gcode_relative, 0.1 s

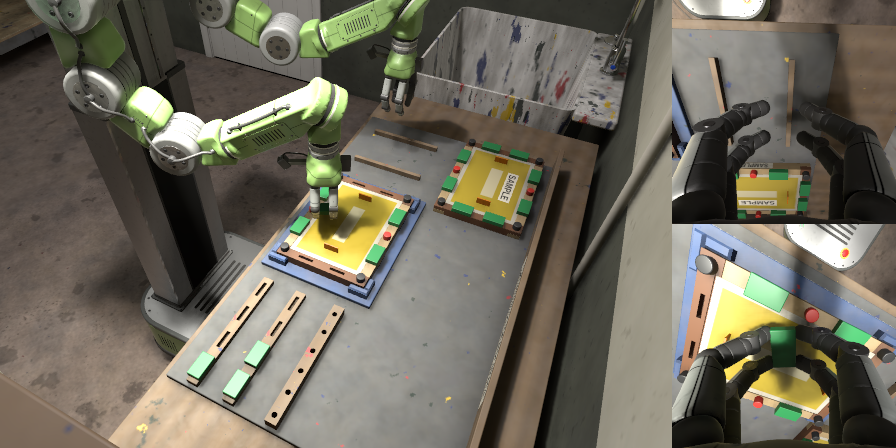R 447 -67 89, 0 -1 -100, -46 89 -1, 20, tips 18 -19 145, 18 17 146, -18 18 145, -18 -18 146. L 460 314 130, 0 1 -100, 0 100 1, 30, tips 18 23 146, 18 -23 146, -18 -23 147, -18 23 147. Base. Camera 800 -720 813, -31 62 -72, 89 45 0

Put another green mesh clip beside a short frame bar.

T1 G91 G1 X2.3 Y23.3 Z-0.1 A-0.1 B0.2 C-4.3 S5.0
T2 G91 G1 X0.0 Y0.0 Z0.0 A0.0 B0.0 C0.0 S30.1
